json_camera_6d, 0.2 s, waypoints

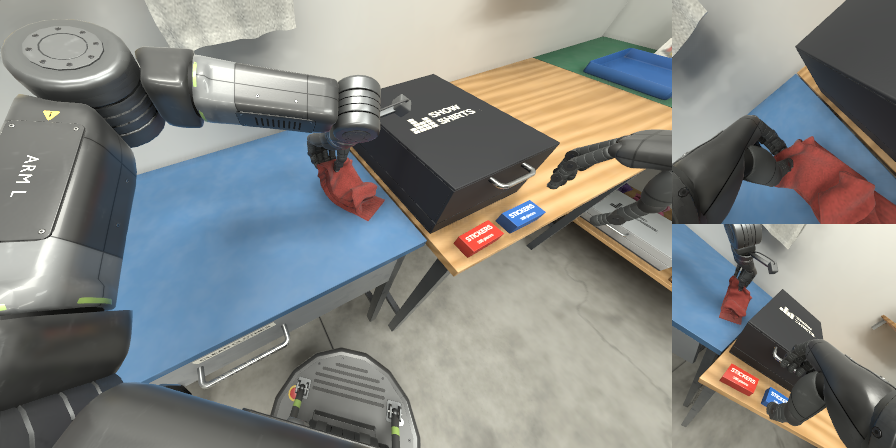R 364 -37 334, -5 45 89, -45 -81 38, 57, tips 15 11 124, 21 83 125, 4 83 125, -13 83 122, -28 85 109. L -2 -142 544, 1 54 84, 45 75 -48, 2, tips 15 -41 123, 17 -60 126, 4 -56 125, -13 -52 122, -27 -53 109. Base. Head 12 46. Camera 606, -3 -58 -81
{"right": {"position": [0.364, -0.037, 0.334], "rotation": [-0.892, 0.384, -0.239, -0.449, -0.809, 0.379], "gripper": 0.057, "thumb": [0.015, 0.011, 0.124], "index": [0.021, 0.083, 0.125], "middle": [0.004, 0.083, 0.125], "ring": [-0.013, 0.083, 0.122], "little": [-0.028, 0.085, 0.109]}, "left": {"position": [-0.002, -0.142, 0.544], "rotation": [0.895, -0.379, 0.236, 0.446, 0.752, -0.485], "gripper": 0.002, "thumb": [0.015, -0.041, 0.123], "index": [0.017, -0.060, 0.126], "middle": [0.004, -0.056, 0.125], "ring": [-0.013, -0.052, 0.122], "little": [-0.027, -0.053, 0.109]}, "base": [0.000, 0.000, 0.000], "head": [0.210, 0.804]}

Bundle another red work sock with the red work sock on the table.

{"right": {"position": [0.364, -0.037, 0.334], "rotation": [-0.886, 0.394, -0.245, -0.462, -0.804, 0.376], "gripper": 0.057, "thumb": [0.015, 0.010, 0.124], "index": [0.021, 0.083, 0.125], "middle": [0.004, 0.083, 0.125], "ring": [-0.013, 0.083, 0.122], "little": [-0.028, 0.085, 0.109]}, "left": {"position": [0.019, -0.131, 0.526], "rotation": [0.899, -0.373, 0.231, 0.438, 0.795, -0.420], "gripper": 0.000, "thumb": [0.019, -0.070, 0.108], "index": [0.020, -0.039, 0.117], "middle": [0.004, -0.048, 0.121], "ring": [-0.012, -0.052, 0.122], "little": [-0.027, -0.053, 0.109]}, "base": [0.000, 0.000, 0.000], "head": [0.210, 0.804]}
